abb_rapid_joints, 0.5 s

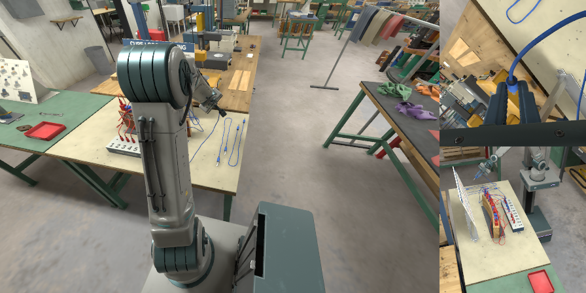R joints 73 21 -11 109 46 2 84, 133 -627 223, 6 -76 -65, 53 58 -62, 12. Torso joints 529. Base. Head -77 47. Camera -59 72 680, 15 -66 -73, -97 -22 0
MoveAbsJ [73.1,20.8,-11.4,108.9,45.7,2.0,83.6], vmax, fine, tool0;
g_MoveTo 12.5;
Set_torso [528.9];
Set_base [0.0,0.0,0.0];
Set_head [-77.0,47.0];

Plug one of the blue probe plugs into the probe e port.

MoveAbsJ [47.4,14.2,-34.2,112.3,30.3,6.7,81.4], vmax, fine, tool0;
g_MoveTo 0.5;
Set_base [-0.2,-0.1,0.0];
